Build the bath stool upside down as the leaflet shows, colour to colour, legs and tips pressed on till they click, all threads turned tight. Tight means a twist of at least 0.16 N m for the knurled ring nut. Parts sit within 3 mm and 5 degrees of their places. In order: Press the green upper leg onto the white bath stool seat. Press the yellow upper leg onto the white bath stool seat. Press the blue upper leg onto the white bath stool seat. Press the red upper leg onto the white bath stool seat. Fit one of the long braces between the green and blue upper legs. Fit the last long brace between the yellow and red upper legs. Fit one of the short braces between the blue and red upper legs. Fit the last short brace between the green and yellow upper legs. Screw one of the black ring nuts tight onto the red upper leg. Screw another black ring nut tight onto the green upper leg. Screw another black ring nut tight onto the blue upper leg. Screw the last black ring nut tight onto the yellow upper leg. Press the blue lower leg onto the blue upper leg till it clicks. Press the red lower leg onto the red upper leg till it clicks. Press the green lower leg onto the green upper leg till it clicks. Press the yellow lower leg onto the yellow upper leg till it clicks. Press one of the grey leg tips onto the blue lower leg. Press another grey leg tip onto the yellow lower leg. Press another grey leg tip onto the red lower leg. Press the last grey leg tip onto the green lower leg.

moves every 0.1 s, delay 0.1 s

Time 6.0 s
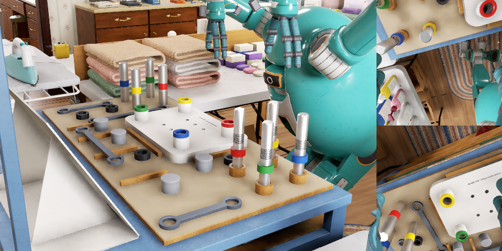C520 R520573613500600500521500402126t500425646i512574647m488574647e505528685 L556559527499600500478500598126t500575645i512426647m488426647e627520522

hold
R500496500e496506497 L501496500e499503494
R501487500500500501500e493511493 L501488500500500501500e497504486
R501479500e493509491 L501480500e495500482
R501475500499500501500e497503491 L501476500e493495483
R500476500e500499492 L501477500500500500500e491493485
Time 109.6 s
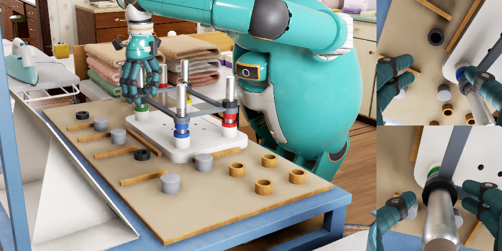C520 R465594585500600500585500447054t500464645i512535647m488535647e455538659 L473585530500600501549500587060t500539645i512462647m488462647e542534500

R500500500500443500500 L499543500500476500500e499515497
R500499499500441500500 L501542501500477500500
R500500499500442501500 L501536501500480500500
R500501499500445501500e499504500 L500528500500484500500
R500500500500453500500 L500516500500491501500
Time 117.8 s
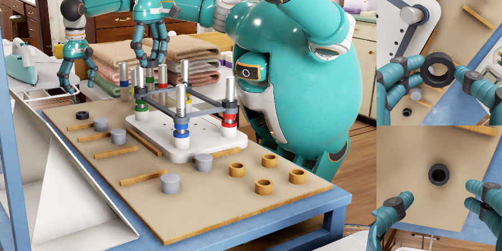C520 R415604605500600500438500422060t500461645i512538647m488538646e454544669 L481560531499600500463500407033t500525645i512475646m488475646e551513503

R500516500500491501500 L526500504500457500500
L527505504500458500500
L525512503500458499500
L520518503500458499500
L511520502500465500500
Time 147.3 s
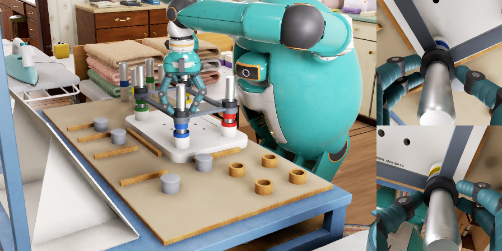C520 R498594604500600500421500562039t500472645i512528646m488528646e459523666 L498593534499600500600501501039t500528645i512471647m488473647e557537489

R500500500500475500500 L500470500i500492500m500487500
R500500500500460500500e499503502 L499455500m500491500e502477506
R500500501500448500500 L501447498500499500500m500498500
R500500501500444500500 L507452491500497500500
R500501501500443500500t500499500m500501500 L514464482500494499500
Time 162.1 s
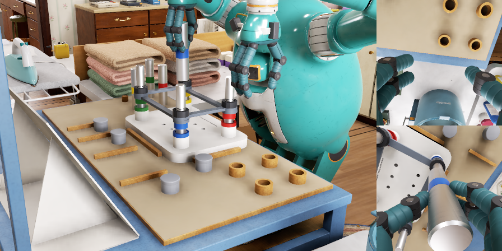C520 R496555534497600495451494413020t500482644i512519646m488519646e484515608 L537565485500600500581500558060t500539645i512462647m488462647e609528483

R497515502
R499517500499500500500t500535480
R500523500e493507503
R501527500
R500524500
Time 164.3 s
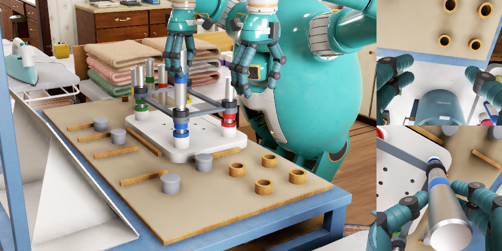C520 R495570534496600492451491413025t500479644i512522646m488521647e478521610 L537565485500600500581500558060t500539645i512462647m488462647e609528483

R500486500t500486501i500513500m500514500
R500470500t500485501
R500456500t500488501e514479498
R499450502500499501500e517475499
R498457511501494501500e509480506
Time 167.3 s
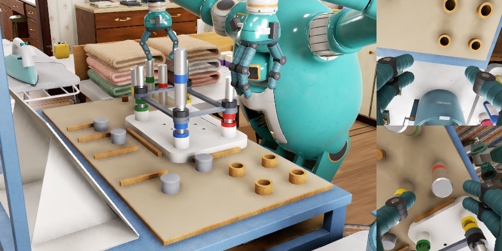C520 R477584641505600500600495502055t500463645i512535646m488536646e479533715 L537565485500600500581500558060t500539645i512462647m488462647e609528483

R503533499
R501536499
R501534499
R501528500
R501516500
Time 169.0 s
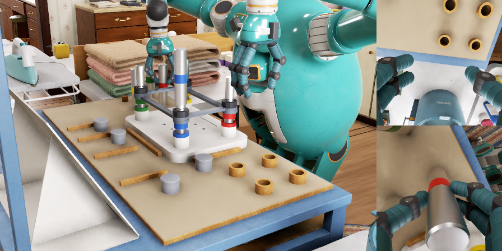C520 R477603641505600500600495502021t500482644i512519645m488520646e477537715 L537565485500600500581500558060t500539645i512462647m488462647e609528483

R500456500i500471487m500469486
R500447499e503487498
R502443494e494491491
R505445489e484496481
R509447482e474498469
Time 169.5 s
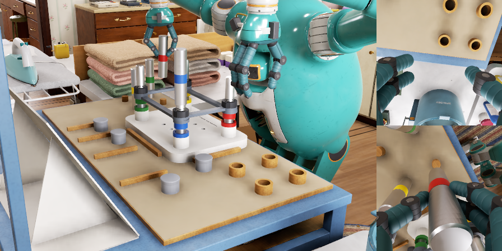C520 R478577639505600499600495502020t500482644i512519645m488520646e478532714 L537565485500600500581500558060t500539645i512462647m488462647e609528483

R514451474e468496456
R519457465e467491444
R523466458e473484439
R526475451500501500500e483475437
R529483448e488478435
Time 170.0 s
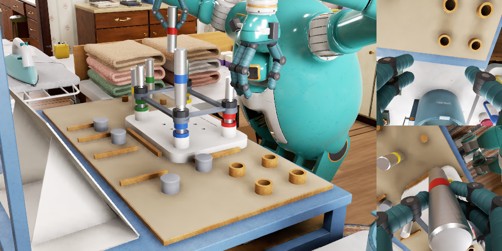C520 R490553618505600500600495502020t500482644i512519645m488520646e462525682 L537565485500600500581500558060t500539645i512462647m488462647e609528483

R531491446e493483432
R531496444e499485435
R531498444e505487436
R531498445e511488439
R530498445499500499500e516490442 L500500500
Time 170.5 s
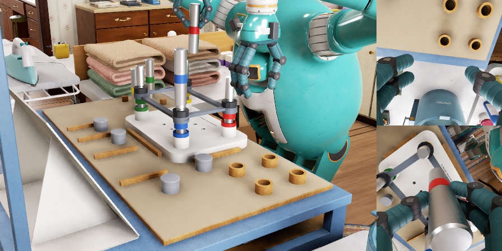C520 R506550591505600501600495501020t500482644i512519645m488520646e462517652 L537565485500600500581500558060t500539645i512462647m488462647e609528483

R530497444e521490445
R530499444e527491445
R531498445
R527500451
R521501460
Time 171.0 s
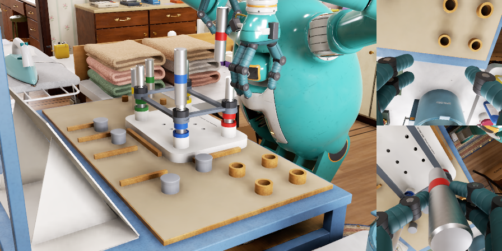C520 R523549561505600501600495501020t500482644i512519645m488520646e475512621 L537565485500600500581500558060t500539645i512462647m488462647e609528483

R513509475
R505516490
R501513498t500534481m500469485
hold
hold
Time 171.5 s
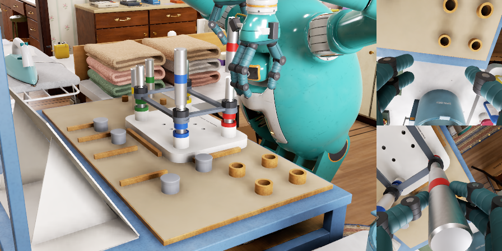C520 R528555552505600500600495501020t500482644i512519645m488520646e482515610 L537565485500600500581500558060t500539645i512462647m488462647e609528483

hold
R497505500499500498500
R495512500499501496500e491507505
R497515500499501497500
R499517500
R500522500
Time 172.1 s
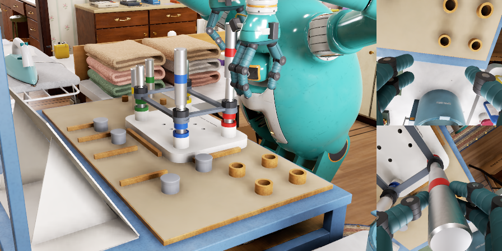C520 R527559552509600499600491500020t500482644i512519645m488520646e479517612 L537565485500600500581500558060t500539645i512462647m488462647e609528483

R500527499
R500524500
R500518500
R501515500
R500516500
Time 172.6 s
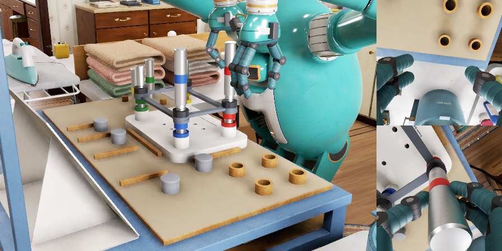C520 R527570552509600498600491500020t500482644i512519645m488520646e476524611 L537565485500600500581500558060t500539645i512462647m488462647e609528483

R500517500t500535479m500470486
R499514500
R500505500e501498500
R500497500
R500496500
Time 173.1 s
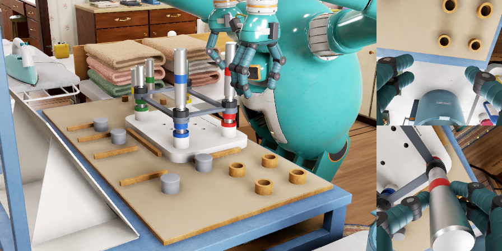C520 R527571552509600498600491500020t500483643i512520645m488520646e476524611 L537565485500600500581500558060t500539645i512462647m488462647e609528483

R500496500
hold
hold
R500498500t500527486i500477491m500477491
R500499500t500510497i500492498m500492498
Rt500499500i500501500m500501500
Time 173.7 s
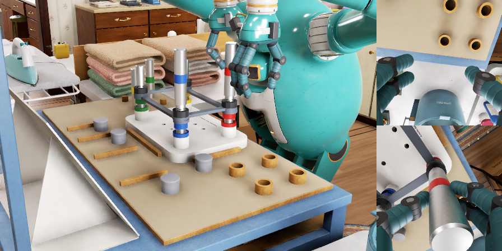C520 R527570552509600499600491500020t500482644i512520646m488520646e476523611 L537565485500600500581500558060t500539645i512462647m488462647e609528483

Rt500498500i500502500m500502500
Rt500497500i500503500m500503500
R500498500t500497500i500504500m500503500
R500485500t500486501i500513500m500513500
R500470500t500486501i500513500
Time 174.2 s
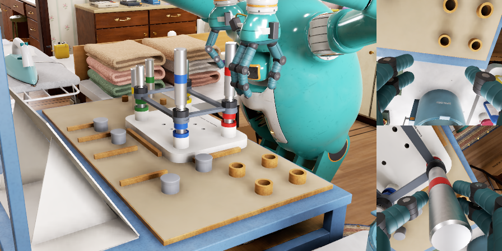C520 R527569552509600499600491500030t500477644i512524646m488524647e476523611 L537565485500600500581500558060t500539645i512462647m488462647e609528483

R500456500t500488501i500509500
R498450502i500504500e512474505
R493457512501504500500
R487471524501508501500
R479492538501513501500t500499500
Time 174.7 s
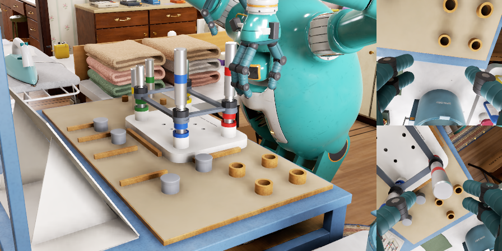C520 R525546555509600499600491496055t500464645i512535646m488536647e480512614 L537565485500600500581500558060t500539645i512462647m488462647e609528483

R473507549501516501500e471501548
R470515554501518501500e469506557
R470516555501518500500e474508560
R470517555502518500500e479510562
R470517555502519501500e485511564
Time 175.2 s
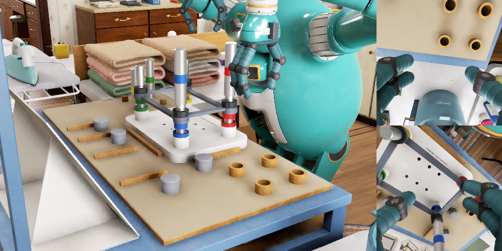C520 R508552585507600497593493463055t500463645i512535646m488536647e464514647 L537565485500600500581500558060t500539645i512462647m488462647e609528483

R470516555501519501500e492511568
R470517555501518500500e499513571
R470516555501518500500
R470516554501519501500
R470516555501519501500
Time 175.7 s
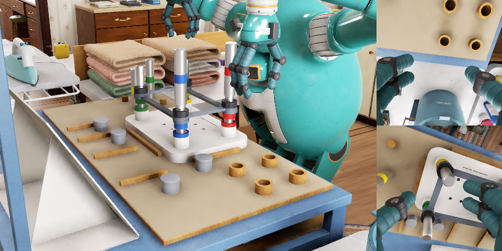C520 R493560612505600496576493436055t500463645i512535646m488536647e463520678 L537565485500600500581500558060t500539645i512462647m488462647e609528483

R470516555501518501500
R470515554501518500500
R470515554501519500500
R470516554501519501500
R471516554501518501500
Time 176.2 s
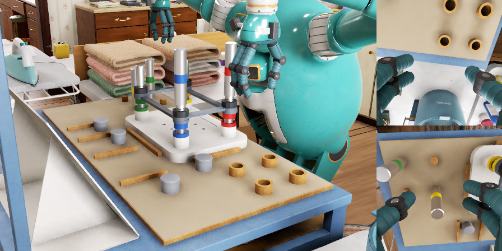C520 R476569642503600495549494413055t500463645i512535646m488536647e481527715 L537565485500600500581500558060t500539645i512462647m488462647e609528483

R475517547501516501500e542502528
R479521538500513501500e533503519
R487525522500507500500
R495527509
R499517501
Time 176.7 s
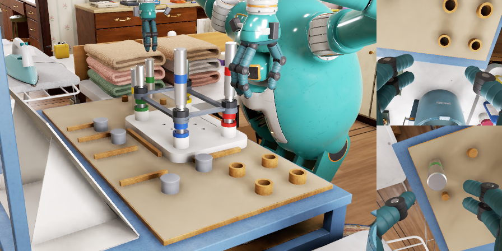C520 R465581662502600494528494404055t500463645i512535646m488536647e501528729 L537565485500600500581500558060t500539645i512462647m488462647e609528483

R500506499500501501500
hold
hold
R501511500
R501524500
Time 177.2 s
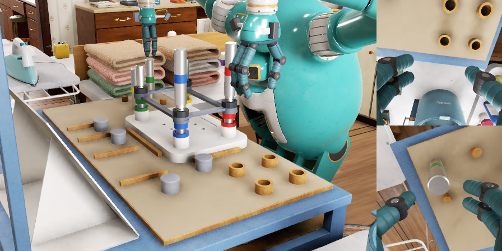C520 R465586662501600495527494404055t500463645i512535646m488536647e502528729 L537565485500600500581500558060t500539645i512462647m488462647e609528483

R501533500
R501536500
R501533500
R501526500
R501514500
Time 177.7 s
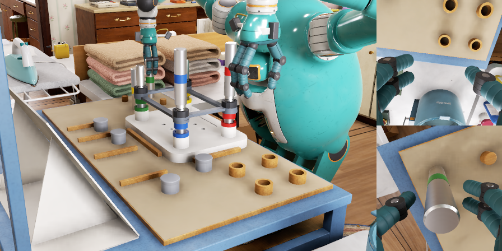C520 R465602662501600495528495404055t500463645i512535646m488536647e501528729 L537565485500600500581500558060t500539645i512462647m488462647e609528483

hold
R500500500
R500500500
Rt500504500i500496500m500496500
R499502500t500512500i500488500m500488500
R499503500t500512500m500488500
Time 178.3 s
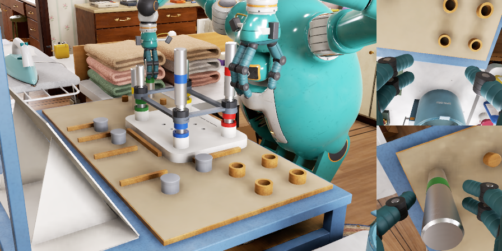C520 R465605662501600495527495404052t500465645i512534646m488534647e500528728 L537565485500600500581500558060t500539645i512462647m488462647e609528483

Rt500512500i500488500m500488500
Rt500508500i500492500m500492500
Rt500510497i500493498m500492498
R500497501t500501500i500498500m500497500
R500485501t500508497i500494498m500494498
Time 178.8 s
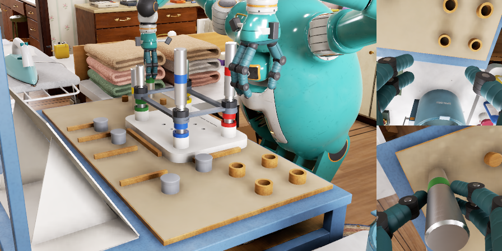C520 R465605662501600495527495404024t500479645i512521646m488520646e500528728 L537565485500600500581500558060t500539645i512462647m488462647e609528483

R499470500t500523490i500482494m500483494
R499456500t500536479i500472487m500472487e506502503
R500448499t500538477i500469485m500470485e502503502
R500444496t500536478e494502498
R500445490m500470485
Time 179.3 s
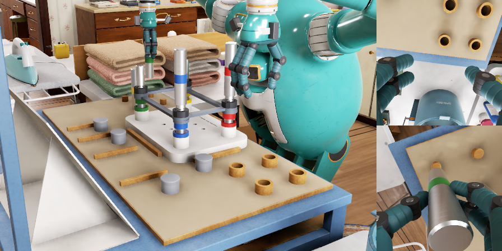C520 R465581662501600494527494404020t500482644i512520646m488519646e502528729 L537565485500600500581500558060t500539645i512462647m488462647e609528483

R499452475i500469485
R499461459
R499473447
R499481441
R499484438
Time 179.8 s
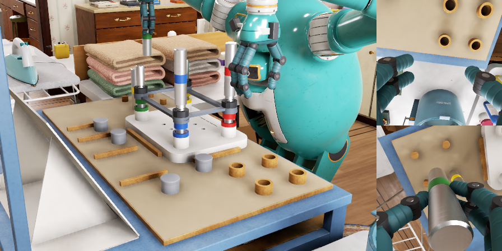C520 R465561639502600495528495404020t500482644i512520646m488519646e478527711 L537565485500600500581500558060t500539645i512462647m488462647e609528483

R499485437e459492440
R499485437
R499484438
R500485439
R500486439e491485439
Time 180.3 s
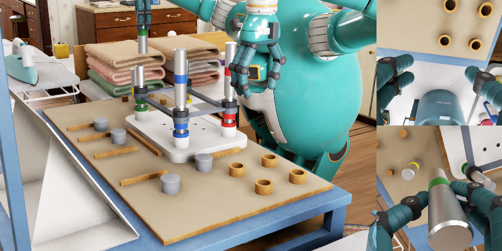C520 R465553608502600495527495404020t500482644i512520646m488519646e463523684 L537565485500600500581500558060t500539645i512462647m488462647e609528483

R500489447e500481451
R500494457e502488463
R500507475499501500500
R500516490
R499512498
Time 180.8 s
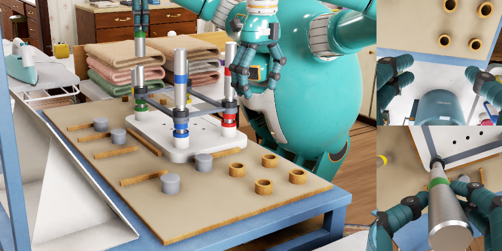C520 R465552586502600495526495404020t500482644i512520646m488519646e461518659 L537565485500600500581500558060t500539645i512462647m488462647e609528483

hold
R500500500
hold
R500501501499500500500
R499507501498500500500
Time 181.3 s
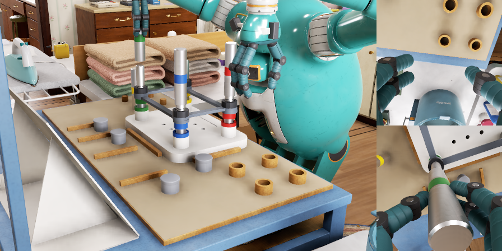C520 R465554585501600494526494404020t500482644i512520646m488519646e460519660 L537565485500600500581500558060t500539645i512462647m488462647e609528483

R499513502497500499500
R499515502497500499500
R500517501
R500522500
R500528500
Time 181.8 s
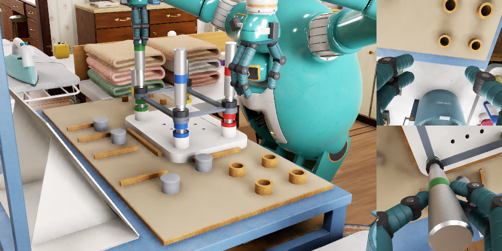C520 R465562586502600491526491404020t500482644i512520646m488519646e459523663 L537565485500600500581500558060t500539645i512462647m488462647e609528483

R500525500
R500519500t500535479i500468484e498506502
R501516500e499504502
R501518500e499504501
R500518500t500535479i500470486m500470486e498506500
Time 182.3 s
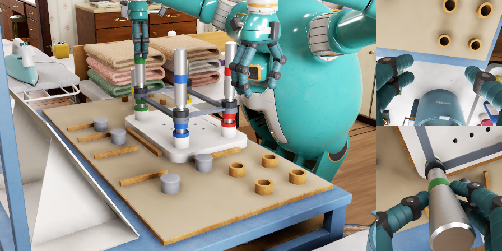C520 R465571586501599490526490404020t500482643i512520645m488519646e458527665 L537565485499600500581500558060t500539645i512462647m488462647e609528483

R500515500
R500507500
R500498499
R501497500
R501497500
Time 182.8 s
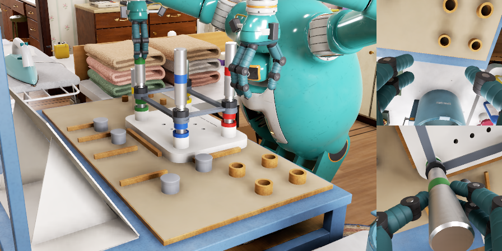C520 R465571586502600491526491404020t500482643i512520645m488519646e458527664 L537565485500600500581500558060t500539645i512462647m488462647e609528483

hold
hold
R501499500t500528486i500476491m500477491 L492507500500490500500t500502501i500498500m500498500
R501500500t500510497i500492498m500492498 L481515501500479500500
Rt500499500i500501500m500501500 L471523502500468500500i500498500e474500497
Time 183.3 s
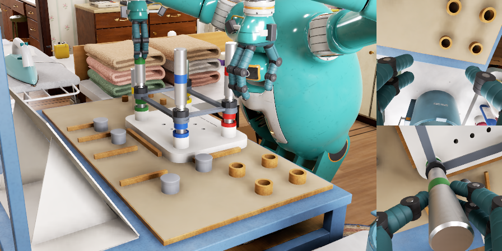C520 R465571586502600491526491404021t500482644i512520646m488519646e458527664 L534567485500600500575500567062t500540645i512462647m488461647e608528483

Rt500498500i500502500m500502500 L465527502499461500500
Rt500498500i500503500m500503500 L462529502499457500500
R500498500t500497500i500504500m500504500 L461531502499455499500
R500485500t500486501i500512500m500514500 L460530502499455500500
R500469500t500484501i500512500m500514500 L461529502498456500500
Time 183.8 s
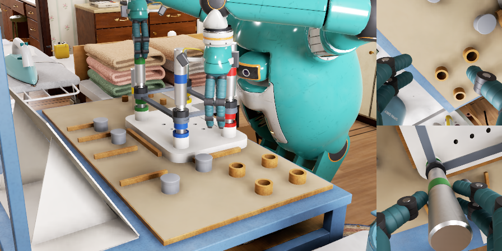C520 R465568586502600491526491404034t500475645i512526646m488526646e458526664 L512583486501600500499500600064t500541646i512461647m488460647e586532481

R500455500t500488501m500510500 L462530502498456500500e463507505
R499448502 L462530502499456500500
R498453511501500500500 L466531502499456501500
R496469522e507487513 L473534502498458501500
R493495537501499501500e504499533 L485530501498466500500
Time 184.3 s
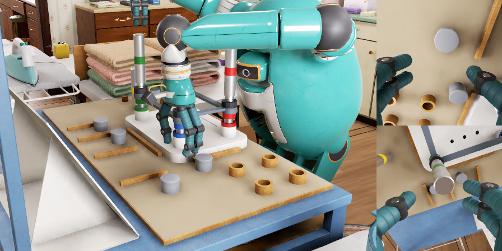C520 R464545591502600491526491404055t500463645i512535646m488535646e462517664 L493600487501600500426501568064t500541646i512461647m488460647e567538484

R491517549501499501500e503510547 L496524501499475500500
R490531554502500500500e505518555 L500514501499486501500
R490535554502500500500e510518555 L500505501
R491539549e514518551
R492541543501499500500e517515545
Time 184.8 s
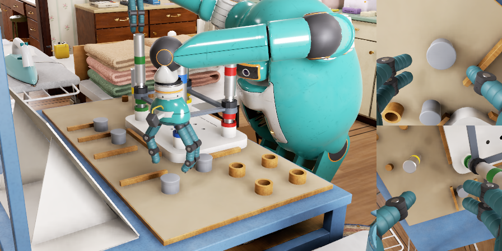C520 R459558616501600493527493404055t500463646i512535646m488536646e464523687 L492607487501600499413501548064t500541646i512461647m488460647e565541484

R494545531
R497545519501500500500
R499543510
R499534503
R500519500
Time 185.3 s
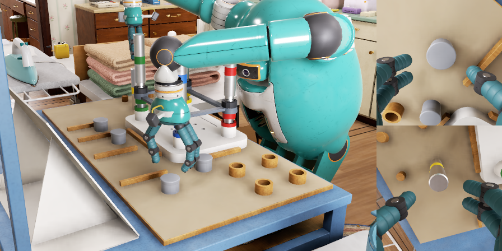C520 R456583628501600495528495404055t500463646i512535646m488536646e470531704 L492607487501600499413501549064t500541646i512461647m488460647e565541484

hold
hold
hold
hold
R500512500 L497511498
R500524500 L495523497
